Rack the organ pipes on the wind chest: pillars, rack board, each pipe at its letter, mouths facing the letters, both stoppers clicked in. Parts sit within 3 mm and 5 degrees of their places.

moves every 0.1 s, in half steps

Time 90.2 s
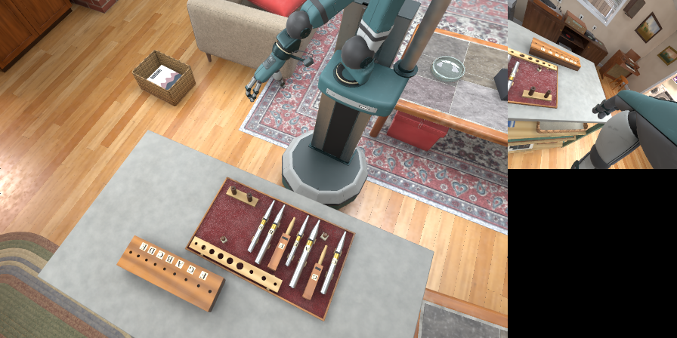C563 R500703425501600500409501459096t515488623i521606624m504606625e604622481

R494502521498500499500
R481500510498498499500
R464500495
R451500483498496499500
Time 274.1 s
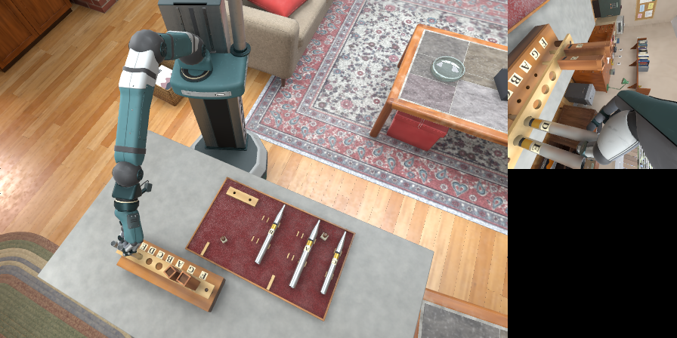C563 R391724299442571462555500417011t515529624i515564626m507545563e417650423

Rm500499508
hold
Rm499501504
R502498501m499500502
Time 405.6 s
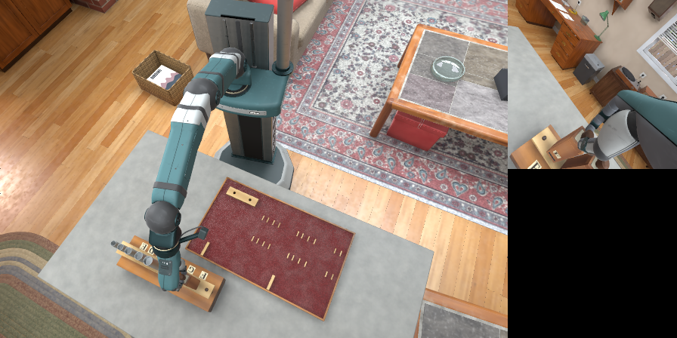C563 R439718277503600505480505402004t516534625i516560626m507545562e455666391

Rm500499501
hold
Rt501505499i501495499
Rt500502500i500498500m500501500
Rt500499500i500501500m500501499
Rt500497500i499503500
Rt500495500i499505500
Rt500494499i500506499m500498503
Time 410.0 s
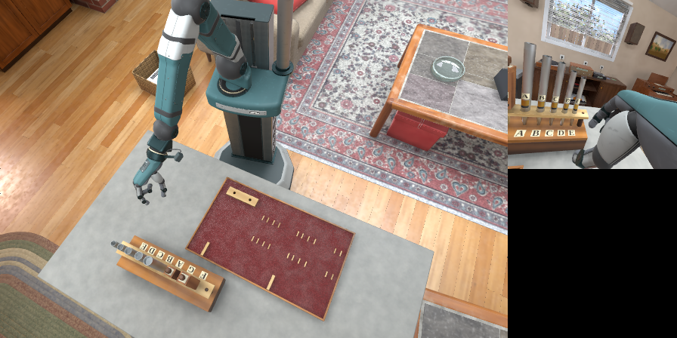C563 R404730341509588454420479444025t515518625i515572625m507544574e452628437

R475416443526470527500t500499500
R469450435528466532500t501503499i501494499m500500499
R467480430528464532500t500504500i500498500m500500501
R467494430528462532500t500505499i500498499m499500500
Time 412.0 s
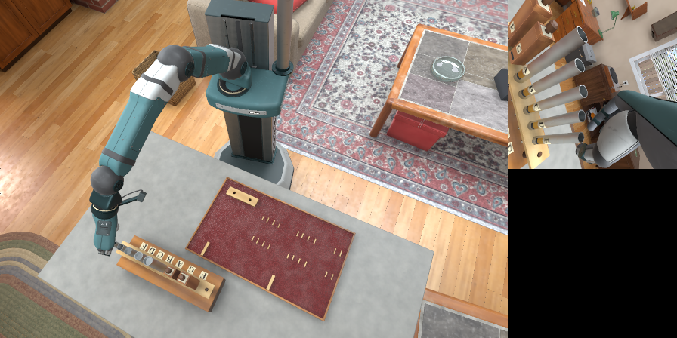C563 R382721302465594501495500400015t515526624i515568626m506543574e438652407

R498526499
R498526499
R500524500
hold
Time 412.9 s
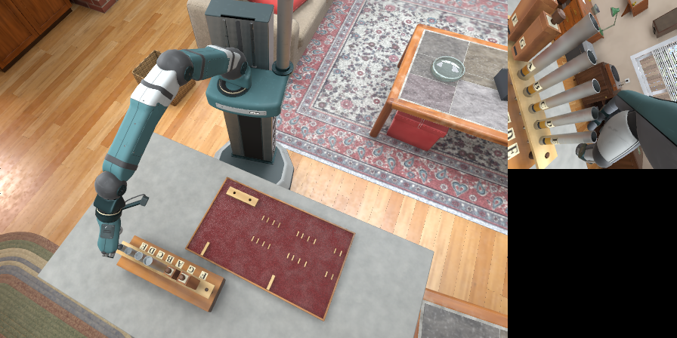C563 R382727302466594502494500400015t515526624i515568626m506543574e437653406

Ri501494500
Rt500504501i501493500
Rt500503500i501494500
Rt500504500i501494500
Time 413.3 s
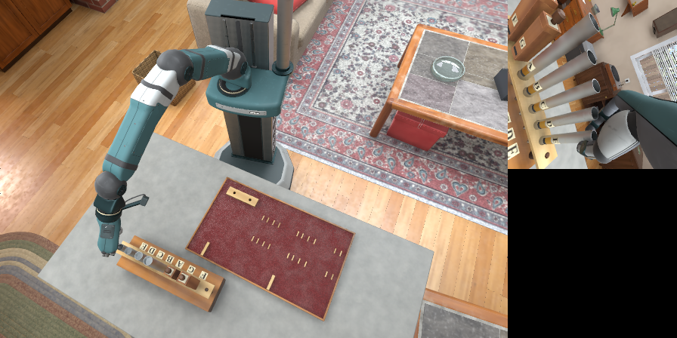C563 R382727302466594502494500400007t515530625i516559626m506544574e437653406

Rt500503499i500496499
Rt501506498i501494497m500500497
hold
Rt500508498i501493498m500500497
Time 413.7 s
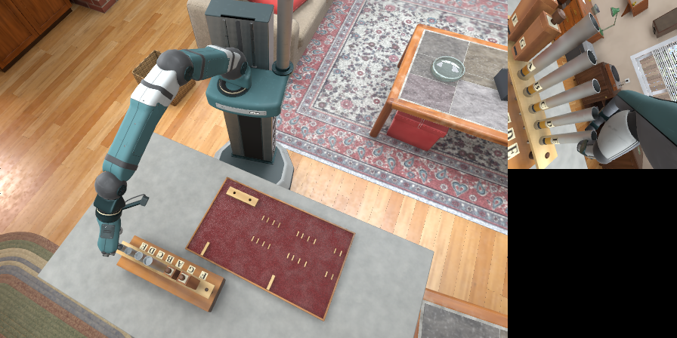C563 R382727302466594502494500400005t515531624i516558625m506544572e437653406

Rm500500497
Rm500500497
hold
Rm500500497
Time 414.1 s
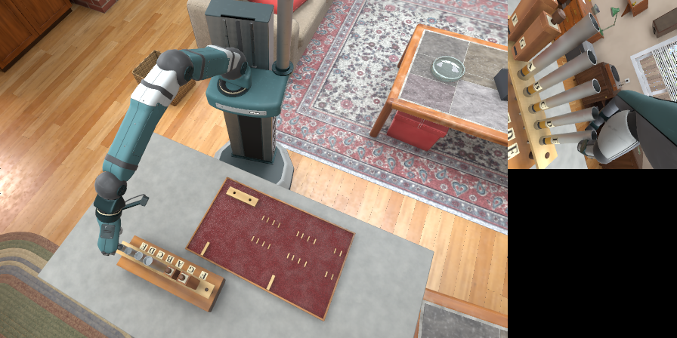C563 R382727302466594502494500400005t515531624i516558626m506544569e437653406

R502500501499498502500
R501500503500494506500
R503500503501490509500
R503502503500488511500
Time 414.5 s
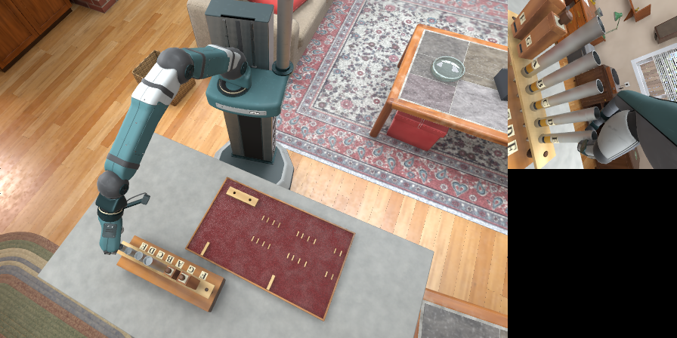C563 R382727302462592500500500400005t515531624i516558626m506544567e438652406

R504502501500490511500
R504500501500492506500
hold
hold
R499500502500500500500
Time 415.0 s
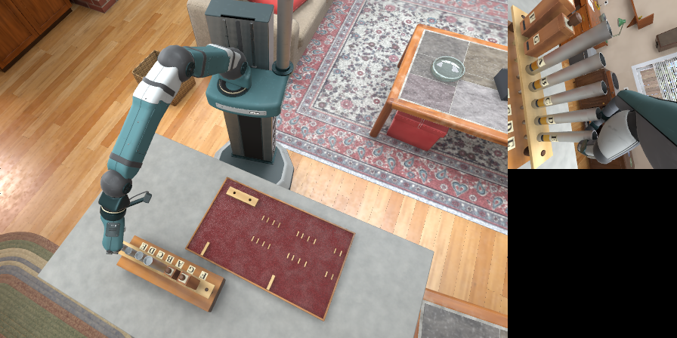C563 R383727302458591498504500400005t515531624i516558626m506544567e439651407

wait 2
R498502499t501505499i501495498
Rt500502500i500498500
R500500500t500499500i500501500
Rt500497500i500503500
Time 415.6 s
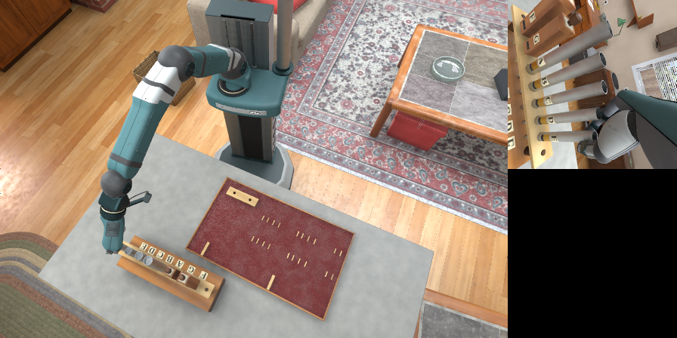C563 R383727302458591498504500400007t515530625i516559626m506544567e439651407

Rt500495500i499505500
Rt500494499i499510499m500500502
Rt500498500i499507500
Rt500501500i500503500m500500502
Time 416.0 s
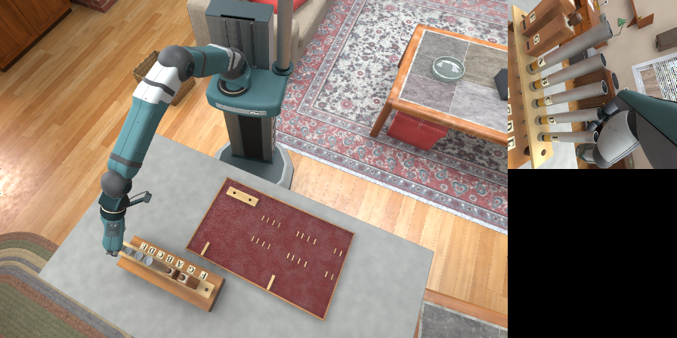C563 R383727302458591498504500400015t515525624i515567626m506544569e439651407

Rm500500502
Rm500500502
Rm500500502
Rm500500502
Rm500500502
R500496500t500495500i500505499m500500502
R500480500t500483500i500517499m500500502
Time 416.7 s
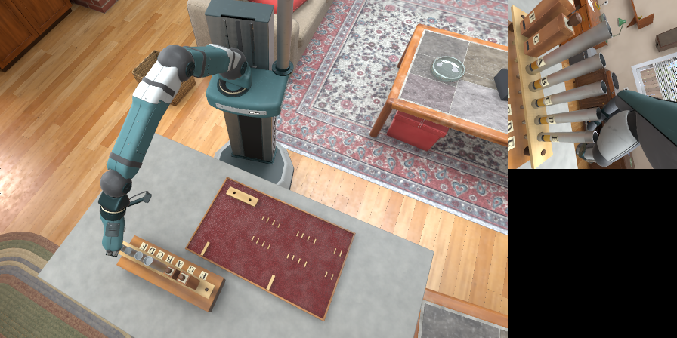C563 R383726302458591498504500400017t515525625i515569625m506544572e439651407

R501458503t500478500i500522500m500500502
R506438513i500517500
R514432531499500502500
R536458563492498505500
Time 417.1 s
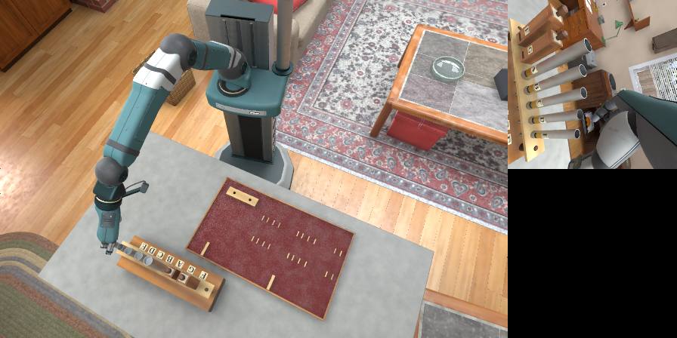C563 R385714307457590497504499400046t515505625i515589625m506543574e441646412

R559492587483496511500
R577526591471492519500
R583548579460488526500
R579558568460488527500
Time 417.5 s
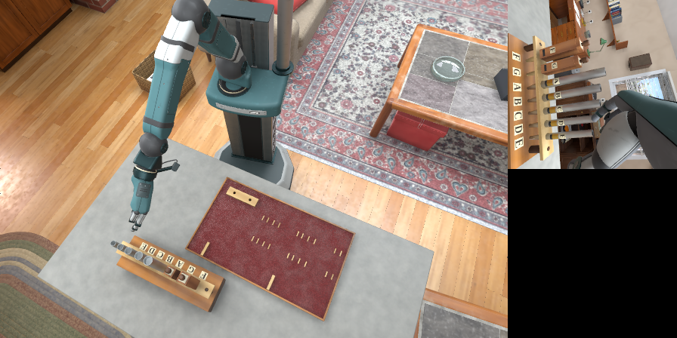C563 R401720324445579473513476404047t515504624i515589625m506543574e451632429

R569552560463488524500
R553540546472492517500
R536528529481494512500
R518518513490498505500
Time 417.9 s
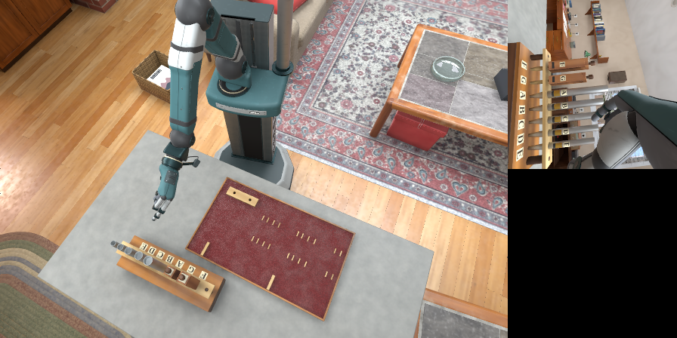C563 R411726332438565456522460411047t515504624i515589625m506543574e454630431

hold
R500502500500500500500
hold
R500500500
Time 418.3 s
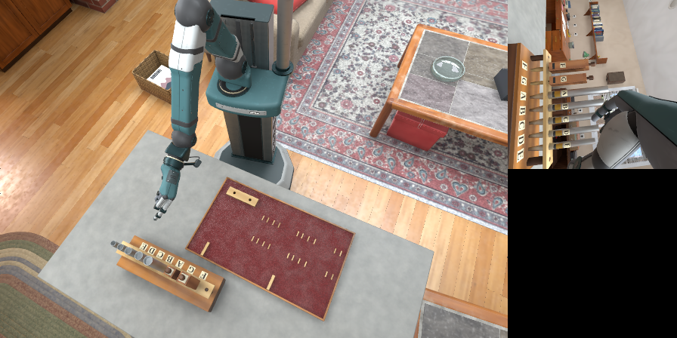C563 R411727332438564455522460411047t515504624i515589625m506543574e454631430

hold
hold
hold
hold
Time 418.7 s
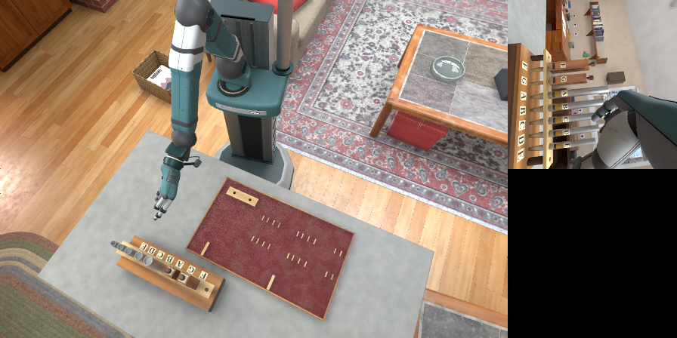C563 R411727332438565455522460411047t515504624i515589625m506543574e454631430

done
